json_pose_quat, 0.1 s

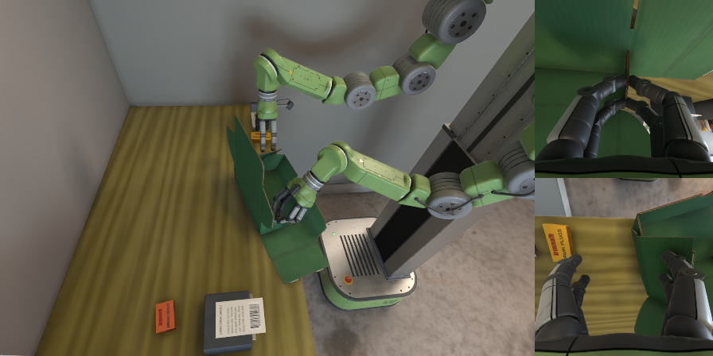R 562 -193 920, 0 11 -99, -4 99 11, 114, tips 18 -67 148, 18 62 150, -18 64 149, -18 -64 149. L 551 103 852, 59 21 -78, -35 94 -1, 0, tips 19 11 145, 18 -2 147, -18 -1 144, -18 7 144. Base. Camera 679 528 1546, -13 -64 -76, -99 12 7
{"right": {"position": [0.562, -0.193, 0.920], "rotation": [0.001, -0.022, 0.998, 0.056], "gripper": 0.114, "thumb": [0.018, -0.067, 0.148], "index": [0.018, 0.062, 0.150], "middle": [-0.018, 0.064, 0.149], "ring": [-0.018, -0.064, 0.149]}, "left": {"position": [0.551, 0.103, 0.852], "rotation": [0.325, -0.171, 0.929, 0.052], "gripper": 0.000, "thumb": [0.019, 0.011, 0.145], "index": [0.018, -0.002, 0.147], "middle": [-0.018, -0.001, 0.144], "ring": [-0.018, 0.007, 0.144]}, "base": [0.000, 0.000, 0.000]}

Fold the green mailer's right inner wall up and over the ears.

{"right": {"position": [0.554, -0.182, 0.909], "rotation": [0.003, 0.021, 0.997, 0.074], "gripper": 0.098, "thumb": [0.018, -0.057, 0.150], "index": [0.018, 0.050, 0.152], "middle": [-0.018, 0.051, 0.152], "ring": [-0.018, -0.051, 0.152]}, "left": {"position": [0.548, 0.106, 0.830], "rotation": [0.299, -0.170, 0.937, 0.053], "thumb": [0.019, -0.005, 0.136], "index": [0.018, 0.028, 0.126], "middle": [-0.018, 0.026, 0.127], "ring": [-0.018, -0.024, 0.128]}}
